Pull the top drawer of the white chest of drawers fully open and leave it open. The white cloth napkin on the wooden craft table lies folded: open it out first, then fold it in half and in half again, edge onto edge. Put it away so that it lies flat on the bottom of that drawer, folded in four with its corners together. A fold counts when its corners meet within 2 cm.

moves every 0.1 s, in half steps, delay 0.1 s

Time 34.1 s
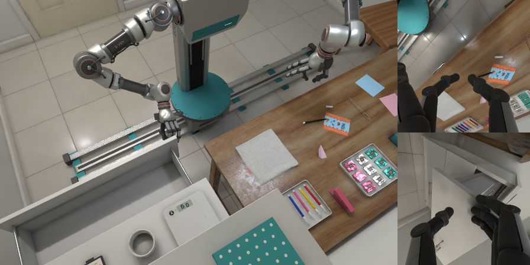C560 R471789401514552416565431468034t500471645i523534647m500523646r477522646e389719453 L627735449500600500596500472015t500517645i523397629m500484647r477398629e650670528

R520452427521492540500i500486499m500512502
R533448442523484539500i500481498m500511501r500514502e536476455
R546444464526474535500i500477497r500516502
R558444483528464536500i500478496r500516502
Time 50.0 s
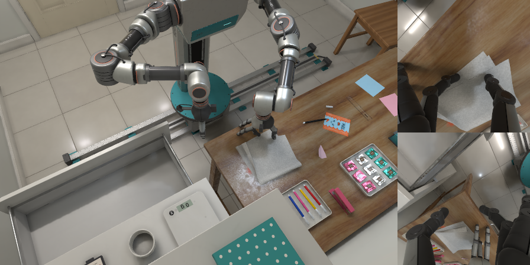C560 R509749396509598485502515599060t500461645i523602629m500538647r477601631e421693426 L576773402518598494595481473042t500545652i523397629m500485647r477398629e594699481

Lt500482494
Lt500487495
hold
hold
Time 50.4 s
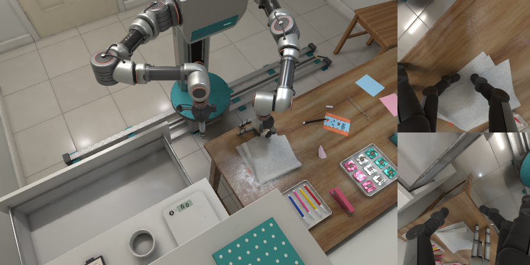C560 R509749396509598485502515599060t500461645i523602629m500538647r477601631e421693426 L576773402518598494595481473018t500521647i523397629m500485647r477398629e594699481

Lt500498499
L502510500502500500500
L504512499502500507500
L504514499505500514500
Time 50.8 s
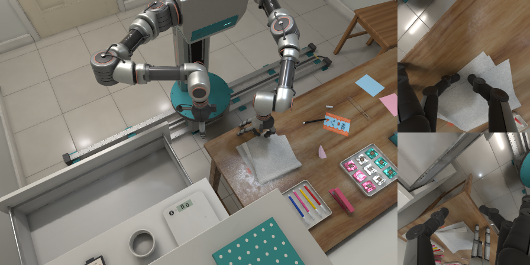C560 R509749396509598485502515599060t500461645i523602629m500538647r477601631e421693426 L576773402517598495595483473013t500517645i523397629m500486647r477398629e594699481

L506514499506500516500
L504516499506500516500
hold
hold
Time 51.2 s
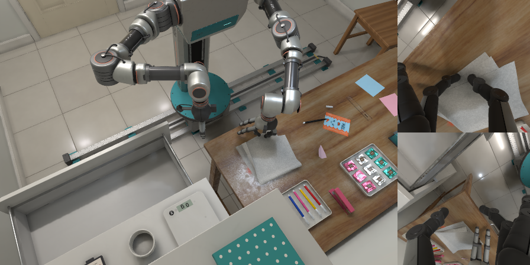C560 R509749396509598485502515599060t500461645i523602629m500538647r477601631e421693426 L577774401505600498596495473013t500517645i523397629m500486646r477398629e596703481

hold
Lt500521500
Lt500531502
Lt500531502
hold
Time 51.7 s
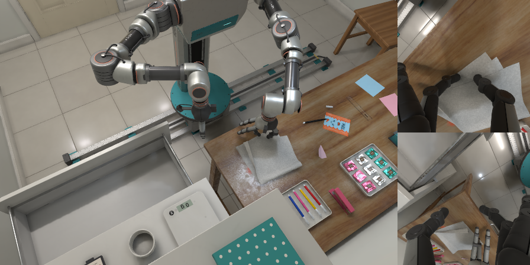C560 R509749396509598485502515599060t500461645i523602629m500538647r477601631e421693426 L576774402505600498596495473030t500534647i523397629m500486646r477398629e596703481

Lt500515501
Lt500511501
Lt500510501
Lt500510500
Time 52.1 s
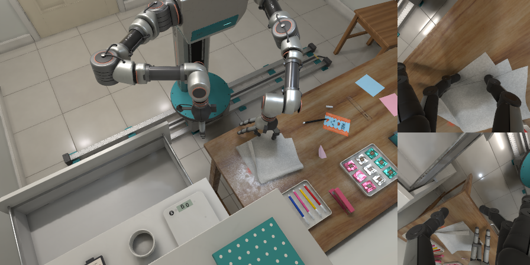C560 R509749396509598485502515599060t500461645i523602629m500538647r477601631e421693426 L576774402505600498596495473049t500553648i523397629m500486646r477398629e596703481

Lt500510499
Lt500511499
Lt500510499
Lt500509498
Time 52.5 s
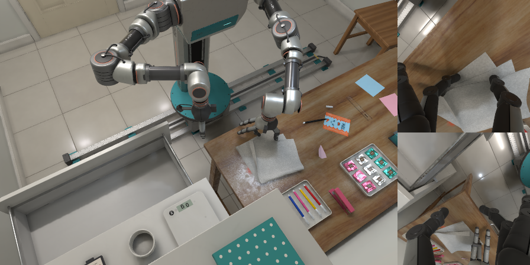C560 R509749396509598485502515599060t500461645i523602629m500538647r477601631e421693426 L576774402505600498596495473060t500564648i523397629m500486646r477398629e596703481

Lt500510497
Lt500509497
hold
hold
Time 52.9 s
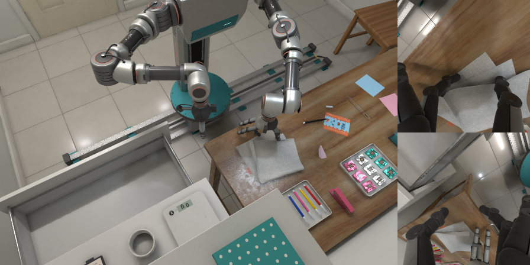C560 R509749396509598485502515599060t500461645i523602629m500538647r477601631e421693426 L576774402505600498596495473070t500574645i523397629m500486646r477398629e596703481

hold
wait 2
L490514514
L481514526
L475512533
